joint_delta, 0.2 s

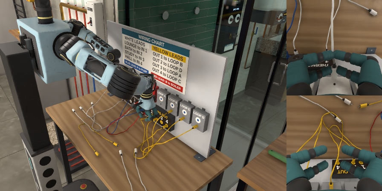R joints 33 81 -62 120 67 -67 -49, 359 -341 204, 4 1 -100, 0 100 1, 25, tips 19 -20 109, 19 21 109, -19 20 109, -19 -20 109. L joints 81 28 -112 91 80 -64 -24, 457 105 179, 1 0 -100, 2 100 0, 0, tips 19 5 107, 19 -6 107, -19 -11 107, -19 11 107. Torso joints 922. Base. Camera -268 -1089 884, 55 68 -49, 78 -62 1

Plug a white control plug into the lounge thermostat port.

R500500500500500500500501t500500500i500501500m500500500r500500500 L501498502495499500500500t500489491i500516484m500517485r500483484
